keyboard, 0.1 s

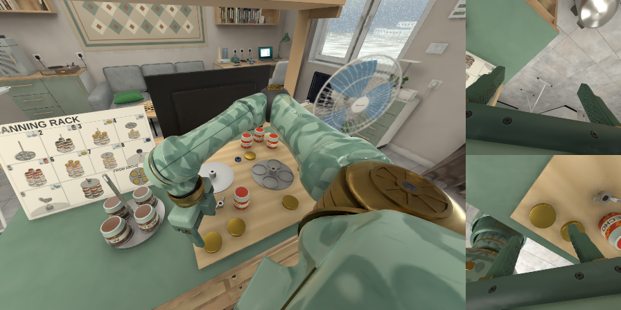R -68 388 196, 17 99 -4, 23 0 97, 72. L -459 180 -124, -33 90 27, -62 1 -79, 110. Base. Head -52 39. Camera 489, 0 63 78, 100 0 0

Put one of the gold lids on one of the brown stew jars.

R> f1 w1
